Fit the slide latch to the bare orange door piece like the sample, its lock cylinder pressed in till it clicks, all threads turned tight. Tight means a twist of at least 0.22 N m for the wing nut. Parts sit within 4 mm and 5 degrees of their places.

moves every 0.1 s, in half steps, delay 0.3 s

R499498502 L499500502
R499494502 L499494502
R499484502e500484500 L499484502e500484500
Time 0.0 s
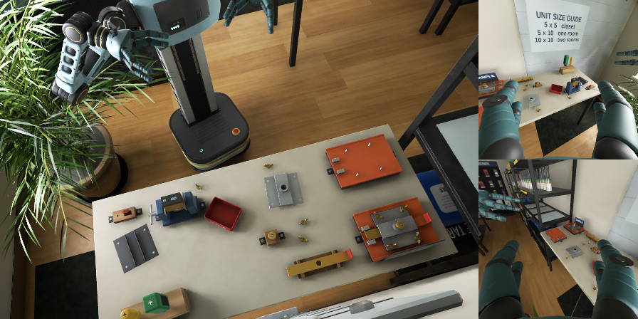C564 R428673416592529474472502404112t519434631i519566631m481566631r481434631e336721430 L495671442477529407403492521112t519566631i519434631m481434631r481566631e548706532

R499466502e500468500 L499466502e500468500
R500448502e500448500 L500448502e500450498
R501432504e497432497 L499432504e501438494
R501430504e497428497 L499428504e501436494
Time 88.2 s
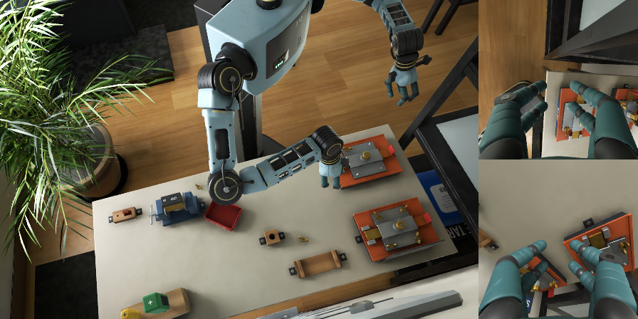C564 R558754350525596489528503596033t519476631i519524631m481524631r481476631e475706326 L621738420521596482532476408033t519525631i519476631m481476631r481524631e604699502

R426530365513518522500
R429540369518518527500
R435552379521516528500
R445562396520514524500
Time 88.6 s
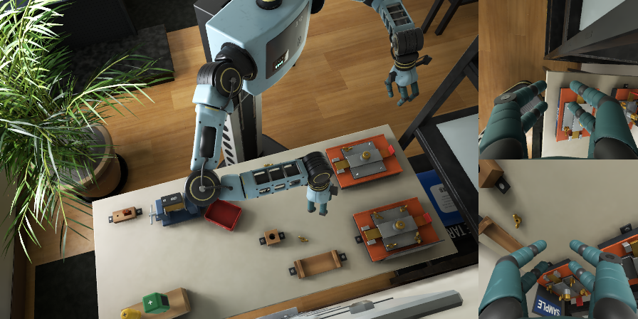C564 R546756329517598488537505593033t519476631i519524631m481524631r481476631e462698323 L621738420521596482532476408033t519525631i519476631m481476631r481524631e604699502

R463562427514510517500
R478558458
R490540482
R496524493
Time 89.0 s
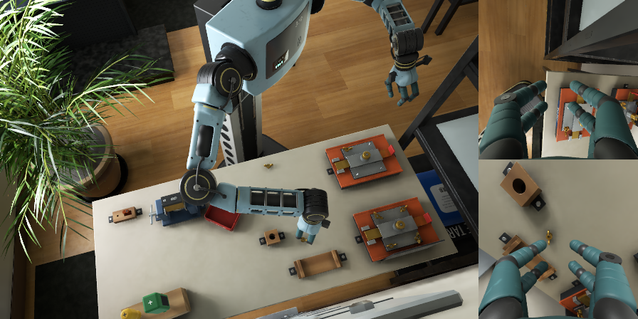C564 R536764311503600498545500590033t519476631i519524631m481524631r481476631e460695322 L622738420521596482532476408033t519525631i519476631m481476631r481524631e604699502

hold
hold
hold
hold
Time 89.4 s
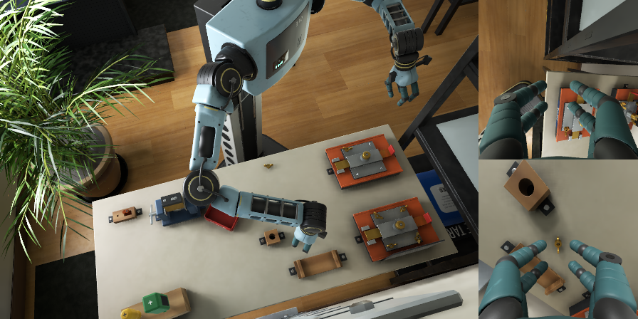C564 R534769308500600500546500589033t519476631i519524631m481524631r481476631e461697323 L622738420521596482532476408033t519525631i519476631m481476631r481524631e604699502

hold
R501512498t500505500i500495500m500496500r500504500
R501522498
R501532498t500505500i500495500m500496500
R501538498t500505500i500495500m500496500r500504500
R501538498t500505500i500495500m500496500r500504500
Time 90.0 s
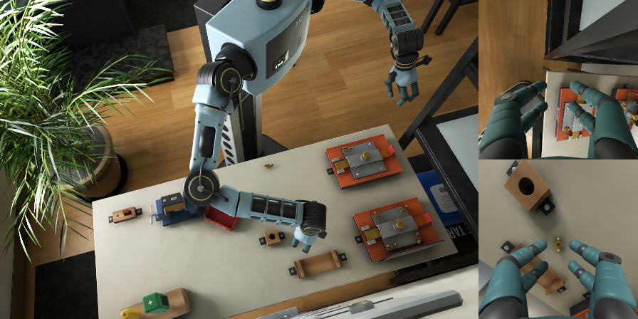C564 R534770308500600500546500589029t519478631i519523631m481523631r481477631e461697323 L621738420521596482532476408033t519525631i519476631m481476631r481524631e604699502

R501536498t500505500i500495500m500496500
R501530496t500505500i500495500m500496500r500504500
R499524496t500505500i500495500m500496500r500504500
R499518496t500505500i500495500m500496500
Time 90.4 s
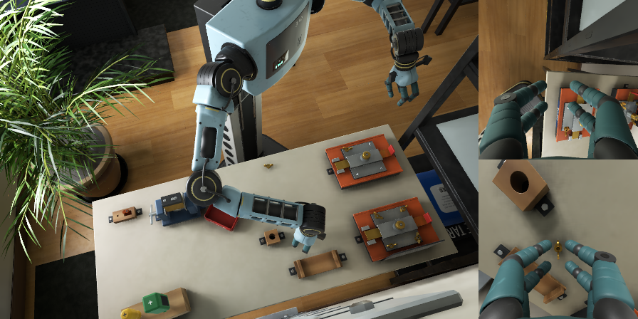C564 R534775308500600500546500589017t519484631i519517631m481518631r481482631e462699324 L622738420521596482532476408033t519525631i519476631m481476631r481524631e604699502

Rt500505500i500495500m500496500r500504500
Rt500505500i500495500m500496500r500504500
Rt500505500i500495500m500496500
Rt500501500i500499500m500501501r500504501
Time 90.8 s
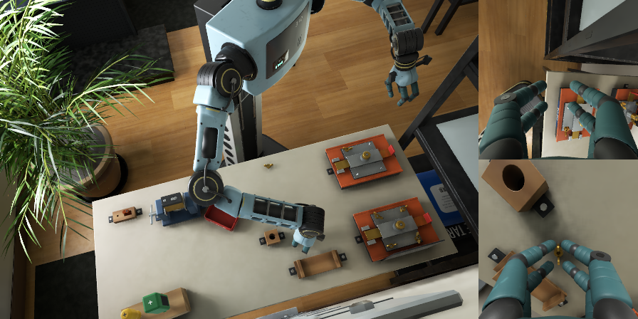C564 R534778308500600500546500589005t519490631i519511631m481514631r481486631e463701324 L621738420521596482532476408033t519525631i519476631m481476631r481524631e604699502

Rm500502500r500504500
Rt500499499r500504500
R503500497500498500500r500505500
R504482501500494500500t500501500i500498499m500499500r500503500
